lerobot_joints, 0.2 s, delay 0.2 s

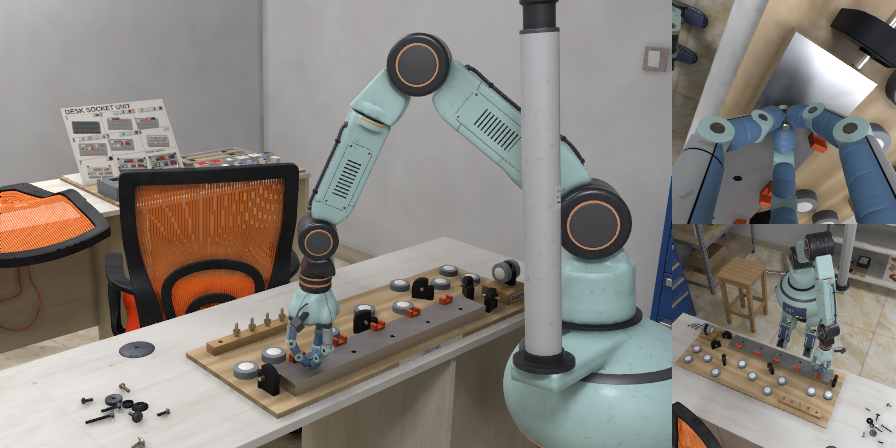R joints -36 39 112 -18 21 53, 360 272 61, 6 -1 -100, 100 0 6, 4, tips 0 -9 147, 9 5 147, -9 5 147. Torso joints 284. Base. Camera -651 1129 748, 71 -64 -30, -67 -75 2
{"j1.pos": -36.1, "j2.pos": 39.4, "j3.pos": 112.4, "j4.pos": -18.3, "j5.pos": 20.8, "j6.pos": 52.9, "grip.pos": 3, "thumb_x.pos": 0.0, "thumb_y.pos": -8.9, "thumb_z.pos": 146.6, "index_x.pos": 9.0, "index_y.pos": 5.2, "index_z.pos": 146.7, "middle_x.pos": -8.7, "middle_y.pos": 4.9, "middle_z.pos": 146.5, "t1.pos": 284.3, "forward.pos": 0.0, "left.pos": 0.0, "turn_left.pos": 0.0}

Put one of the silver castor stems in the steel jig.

{"j1.pos": -36.1, "j2.pos": 38.7, "j3.pos": 112.5, "j4.pos": -17.9, "j5.pos": 21.4, "j6.pos": 52.4, "grip.pos": 11, "thumb_x.pos": 0.0, "thumb_y.pos": -15.7, "thumb_z.pos": 146.3, "index_x.pos": 13.8, "index_y.pos": 8.0, "index_z.pos": 146.4, "middle_x.pos": -14.4, "middle_y.pos": 7.9, "middle_z.pos": 146.1, "t1.pos": 284.3, "forward.pos": -0.2, "left.pos": 0.3, "turn_left.pos": 0.0}
